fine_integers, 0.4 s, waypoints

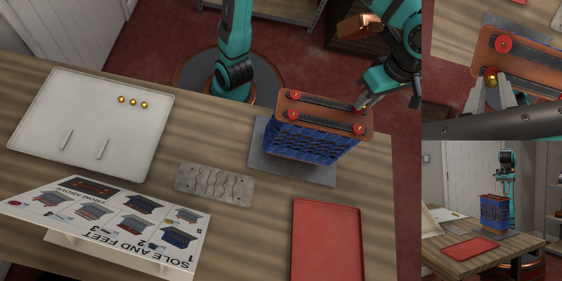R 455 269 281, 0 0 -100, 38 -93 0, 21. Base. Camera 823 -96 826, -41 2 -91, -6 100 5
45488,26876,28115,30787,6056,23,2094,0,0,0

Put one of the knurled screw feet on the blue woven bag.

45535,26894,27852,30784,6135,40,0,-3,0,2
